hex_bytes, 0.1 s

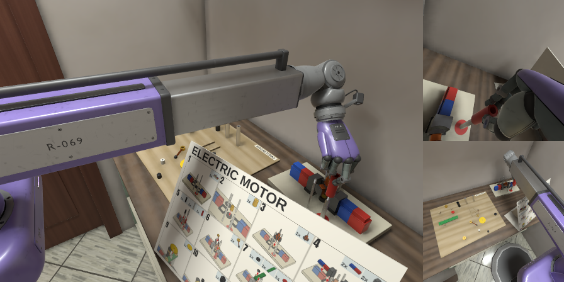R 282 410 436, 2 100 0, 11 0 -99, 12, tips 15 33 122, 24 59 122, 6 61 123, -8 29 64, -17 31 56. Base. Camera 584, -2 57 82, 100 3 0

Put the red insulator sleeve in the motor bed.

80080181D800800800FFF800800800800800800800800800800800800800800800800800800
